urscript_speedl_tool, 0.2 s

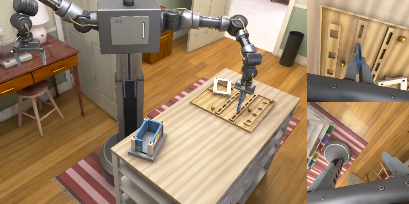R -587 696 1211, 0 100 0, -99 0 -13, 110. L 582 1011 1371, 0 100 0, -76 0 65, 8. Base. Camera 1141, 2 61 79, 100 -3 0

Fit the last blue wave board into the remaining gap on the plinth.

speedl(in_tool([0.000, 0.000, 0.000, 0.00, 0.00, 0.00]), a=5) # right
rq_move(0) # right
speedl(in_tool([0.152, 0.048, -0.139, 0.01, 0.01, 0.10]), a=5) # left
rq_move(254) # left
set_base([0.000, 0.000, 0.00])
